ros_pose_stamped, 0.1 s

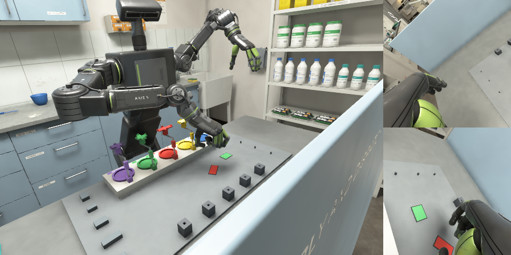R 518 -54 71, 1 1 -100, 80 59 1, 26, tips 16 19 106, 17 75 108, 6 44 74, -10 41 66, -21 39 60. L 414 258 300, 0 0 -100, -100 0 0, 96, tips 15 12 123, 21 -106 124, 4 -106 125, -13 -107 122, -28 -104 102. Base. Camera 961 -512 423, -70 59 -39, 66 75 -6
right_pose: {position: {x: 0.5184, y: -0.0537, z: 0.0711}, orientation: {x: 0.450, y: 0.893, z: 0.005, w: 0.003}}
right_gripper: {position: 0.0260}
right_thumb: {thumb_x: 0.0164, thumb_y: 0.0186, thumb_z: 0.1064}
right_index: {index_x: 0.0166, index_y: 0.0753, index_z: 0.1077}
right_middle: {middle_x: 0.0064, middle_y: 0.0438, middle_z: 0.0739}
right_ring: {ring_x: -0.0096, ring_y: 0.0405, ring_z: 0.0658}
right_little: {little_x: -0.0214, little_y: 0.0392, little_z: 0.0596}
left_pose: {position: {x: 0.4140, y: 0.2578, z: 0.3004}, orientation: {x: 0.708, y: -0.707, z: 0.000, w: 0.001}}
left_gripper: {position: 0.0960}
left_thumb: {thumb_x: 0.0150, thumb_y: 0.0120, thumb_z: 0.1231}
left_index: {index_x: 0.0211, index_y: -0.1056, index_z: 0.1242}
left_middle: {middle_x: 0.0040, middle_y: -0.1062, middle_z: 0.1253}
left_ring: {ring_x: -0.0126, ring_y: -0.1069, ring_z: 0.1215}
left_little: {little_x: -0.0282, little_y: -0.1044, little_z: 0.1022}
base: {forward: 0.0000, left: 0.0000, turn_left: 0.000}

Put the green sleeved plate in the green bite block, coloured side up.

right_pose: {position: {x: 0.5196, y: -0.0321, z: 0.0610}, orientation: {x: 0.591, y: 0.806, z: 0.004, w: 0.003}}
right_gripper: {position: 0.0259}
right_thumb: {thumb_x: 0.0161, thumb_y: 0.0180, thumb_z: 0.1059}
right_index: {index_x: 0.0164, index_y: 0.0748, index_z: 0.1079}
right_middle: {middle_x: 0.0064, middle_y: 0.0438, middle_z: 0.0740}
right_ring: {ring_x: -0.0096, ring_y: 0.0406, ring_z: 0.0657}
right_little: {little_x: -0.0212, little_y: 0.0392, little_z: 0.0595}
left_pose: {position: {x: 0.4144, y: 0.2581, z: 0.2998}, orientation: {x: 0.708, y: -0.707, z: 0.000, w: 0.001}}
